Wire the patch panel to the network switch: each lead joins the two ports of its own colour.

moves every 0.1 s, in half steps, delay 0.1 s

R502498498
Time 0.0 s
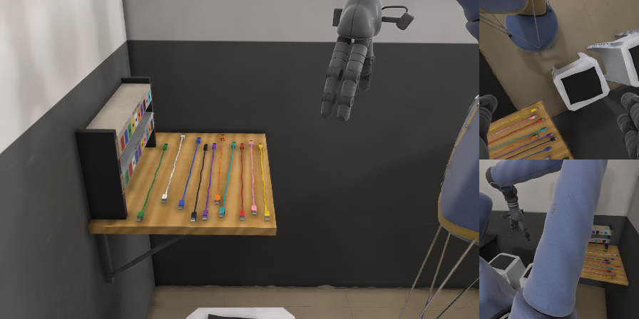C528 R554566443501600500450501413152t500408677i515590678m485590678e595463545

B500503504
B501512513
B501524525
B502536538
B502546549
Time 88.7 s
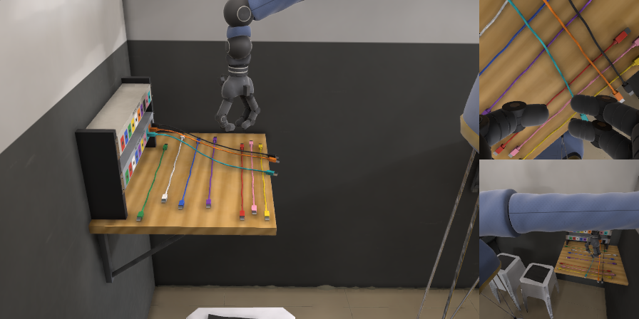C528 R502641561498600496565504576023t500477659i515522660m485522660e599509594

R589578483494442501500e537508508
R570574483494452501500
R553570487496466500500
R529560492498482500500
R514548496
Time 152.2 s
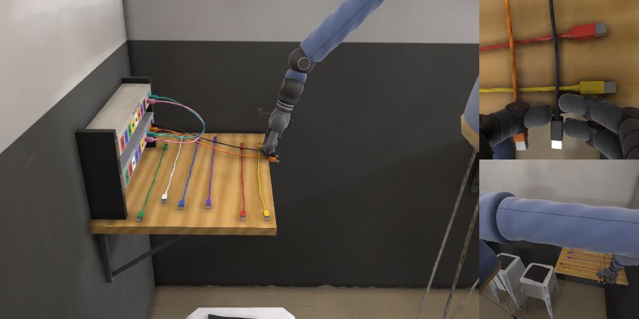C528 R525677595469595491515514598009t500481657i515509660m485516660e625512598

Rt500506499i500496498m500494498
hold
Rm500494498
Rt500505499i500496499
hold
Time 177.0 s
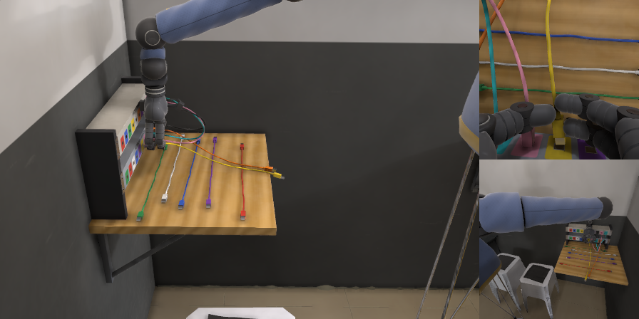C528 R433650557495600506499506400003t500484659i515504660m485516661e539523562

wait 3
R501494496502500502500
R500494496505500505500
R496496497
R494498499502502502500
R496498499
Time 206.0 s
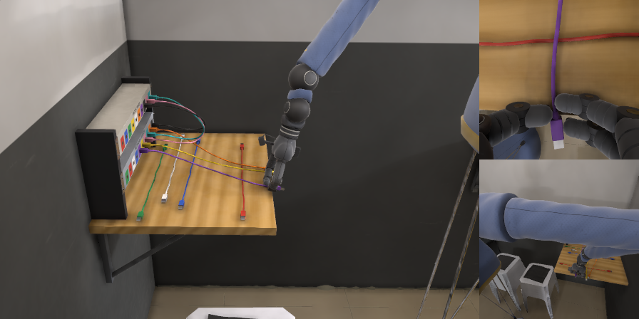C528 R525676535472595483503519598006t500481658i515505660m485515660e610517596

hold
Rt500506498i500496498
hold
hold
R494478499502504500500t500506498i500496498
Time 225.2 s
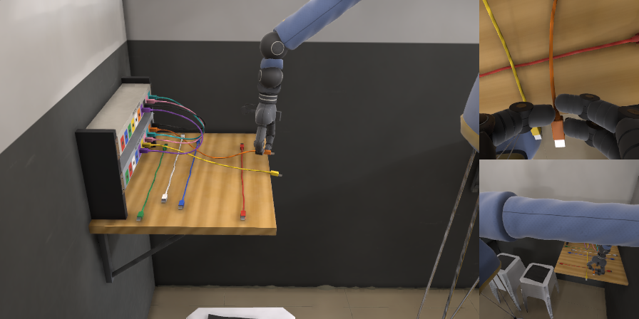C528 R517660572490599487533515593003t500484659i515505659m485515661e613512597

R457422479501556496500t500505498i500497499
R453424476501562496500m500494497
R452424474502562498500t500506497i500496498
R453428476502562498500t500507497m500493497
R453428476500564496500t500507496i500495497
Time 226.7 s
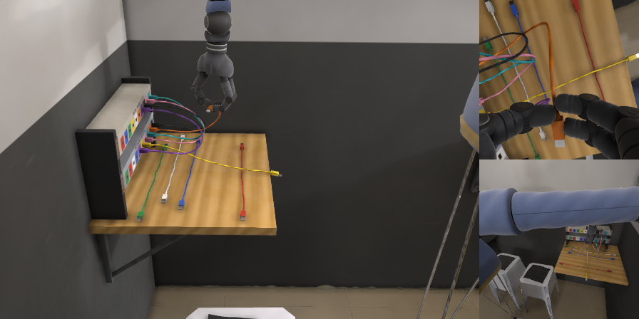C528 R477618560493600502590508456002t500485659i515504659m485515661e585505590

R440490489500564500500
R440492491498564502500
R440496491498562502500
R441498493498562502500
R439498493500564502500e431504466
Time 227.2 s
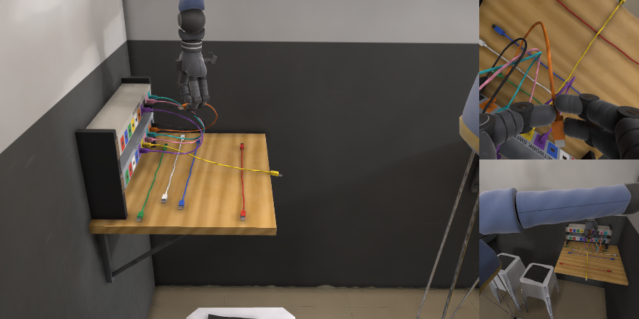C528 R459617558495600504545506411002t500485659i515504659m485515661e565505581

R439498491500564502500
R439500491500558502500
R439508493500548502500
R443512495500534504500
R451516496500518504500
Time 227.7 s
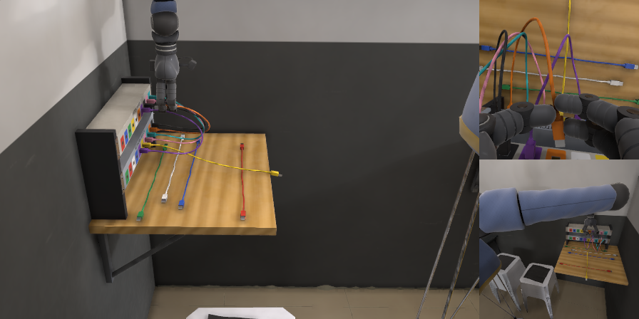C528 R442619557497600505498505400002t500485659i515504659m485515661e548507571

R462516499
R468514500t500506497i500496498
R478510499
R492504497t500504498i500498499m500495498e469460476
Rt500503498e478456483
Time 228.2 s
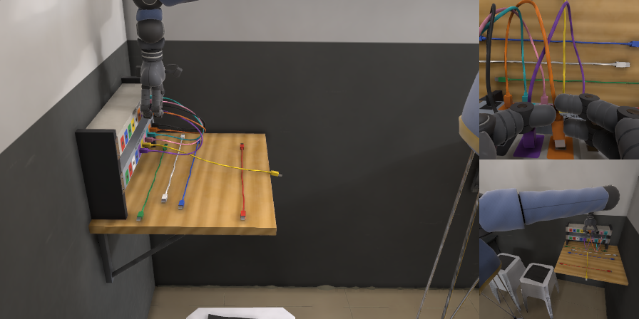C528 R433623557496600505496505400002t500485659i515504660m485515661e542510566

hold
Re478454483
Re478456483
Re478456483
R502498498
Re478456483
Re478454483
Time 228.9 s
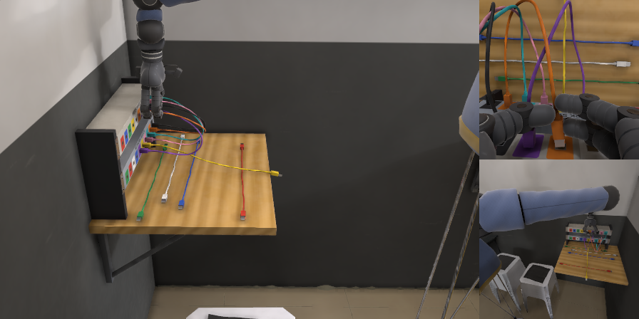C528 R433624557496600505496505400003t500484659i515504660m485515661e542510566

Re478454483
Re478454483
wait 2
R499498494500498500500
R497500494e480494486
R495500495500498500500e478490485
R494496497e480492484
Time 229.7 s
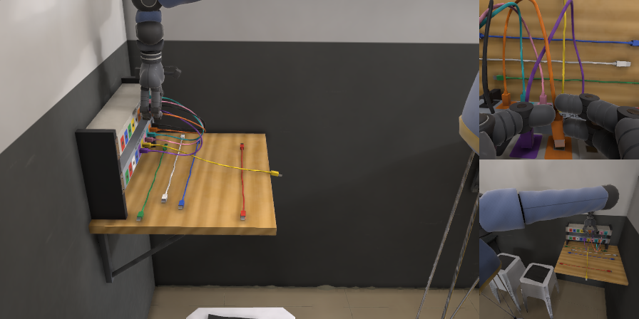C528 R433624556496600505497505400003t500484659i515504660m485515661e540508565

R498496498500502500500
R500496502500504500500
R500498498500510500500
R497496492500516500500
R495496489502514500500
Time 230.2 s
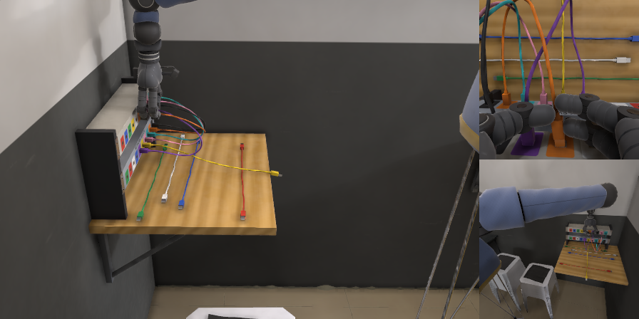C528 R431624556496600505490505401003t500484659i515504660m485515661e539508564

R495494489502510502500e478498485
R495494491t500505498e484496488
R497494494500502500500i500497499m500495498
Rt500506497i500497498m500494497
Ri500497498
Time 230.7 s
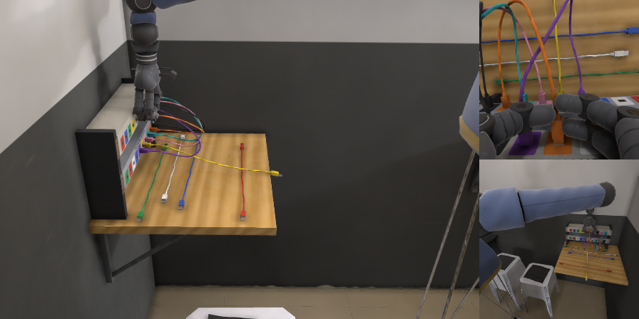C528 R430624555497600506485506401003t500484659i515504660m485514661e537507562

Ri500497498
R501496496500498502500t500508495i500495497m500493496
R498496496500494502500t500514492i500491495m500488494
R492496497502488502500t500519488i500486491m500484491
R487496496502484504500t500519488m500484491
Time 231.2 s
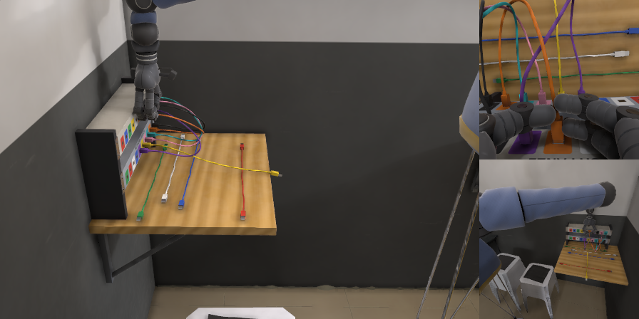C528 R430625555496600506489506401000t500485658i515503659m485513660e537507562

R481496496501486506500t500519488m500484491
R475498497501490510500i500487492
R471498495501496512500m500484491
R469496494499502508500
R469496492499506504500
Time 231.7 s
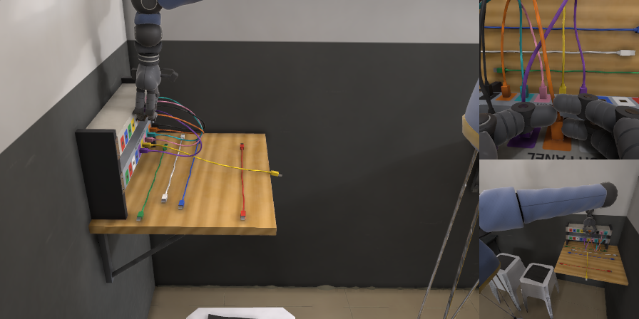C528 R429625556490599507493507400000t500486658i515503659m485513661e539508564

R476494489498510500500
R486492488498512496500
R493492491499500494500
R499492494499488494500
R501492494500488496500
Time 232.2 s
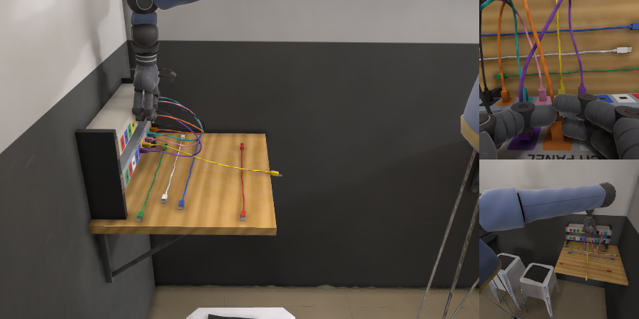C528 R429625555494600507490506401000t500486658i515502659m485513660e537508562

R503492494500492498500t500519488
R503492494500496498500m500484491
hold
hold
R499494494
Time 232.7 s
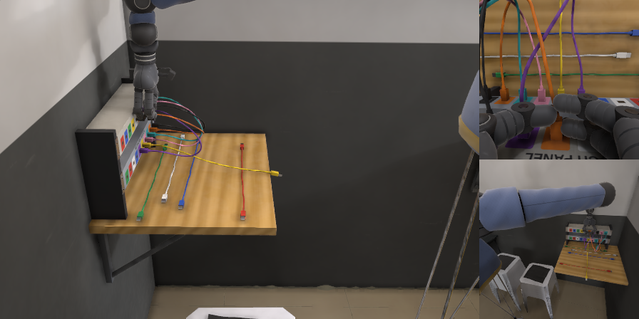C528 R429625555496600506493506400000t500486659i515503659m485512660e537507562

R497494494
Rt500513492i500494495m500490494
Rt500501498i500508499m500501497
Rt500492501i500518500m500508499
Rt500490502i500518501m500509500
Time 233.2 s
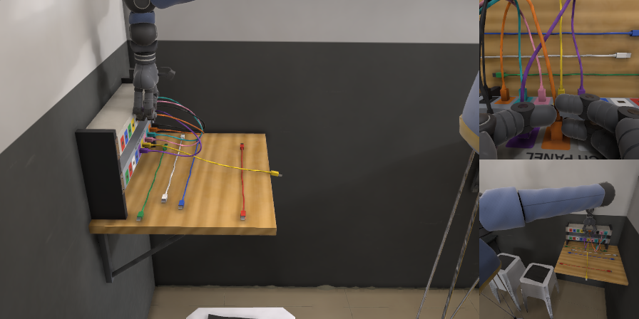C528 R429625555496600506493506400006t500484658i515509658m485515659e536507562

Rt500490502i500514502m500509501
Rt500493500i500506501m500504501
Rm500501500
Rt500497499
Rt500498500
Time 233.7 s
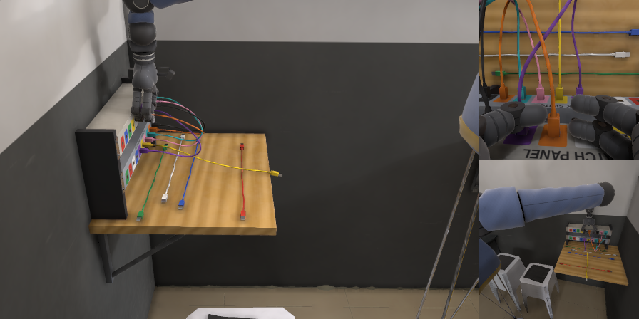C528 R428624555496600507493506400025t500475658i515522660m485522660e536507561

Rt500499500
hold
Rt500500501
hold
Rt500501502
R504494498
R512478497
R523458493498494500500
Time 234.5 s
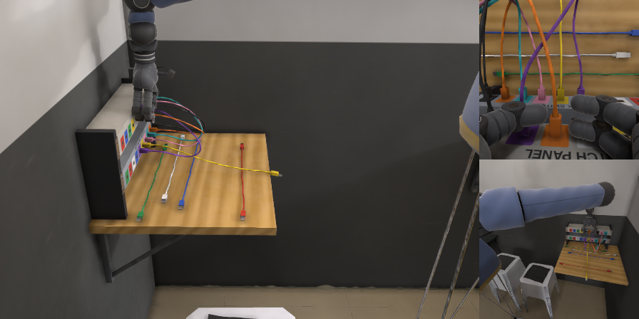C528 R429623555496600507493506400024t500476659i515522660m485522660e537506562

R548442482496476497500t500501500
R570444465491456493500t500501499e531444522
R571470439493432491500e522452515
R562494414495412491500e506472503
R544518400497406492500e489492491
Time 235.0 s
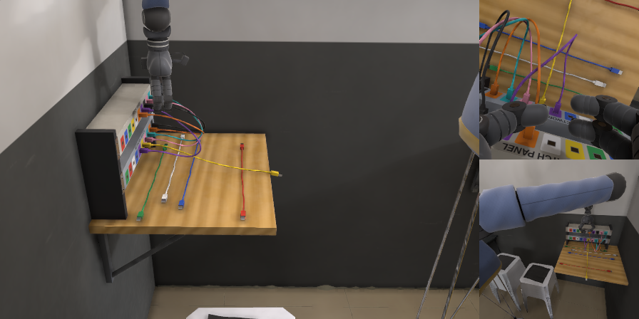C528 R444614543498600501540502408023t500477658i515522660m485522660e546496569

R530540398500406496500e478504483
R525554404500412500500e475510481
R528570416500418502500e482528488
R532588436499428504500e489550493
R530602450499440506500e494556499
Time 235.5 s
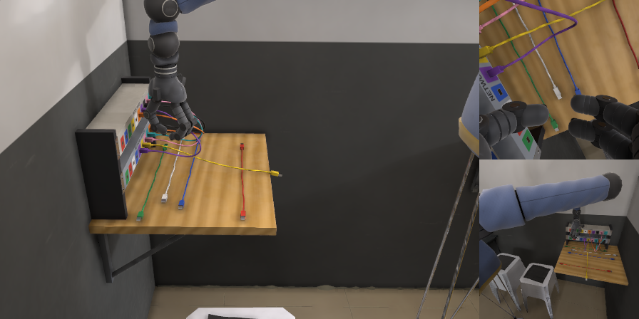C528 R451631521498600501593502464023t500477658i515522660m485522660e542500566

R528612464499452508500e494556497
R525614473497458508500e496556497
R522604481497468508500e500552498
R517590490499480506500
R509568495499490504500
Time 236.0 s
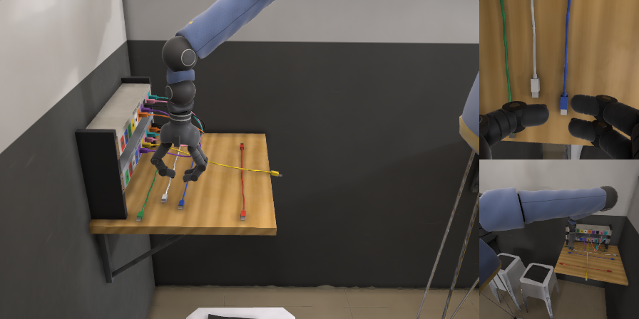C528 R457659514492600498600508498023t500477658i515522660m485522660e540513564

R506556497498496502500
R502530498
R502508498500500502500
hold
hold
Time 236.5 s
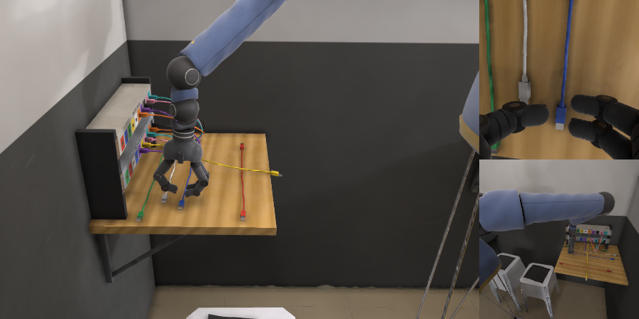C528 R457668514491600497600509500023t500477658i515522660m485522660e539518563

hold
hold
hold
R500496500
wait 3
R501508496500502500500
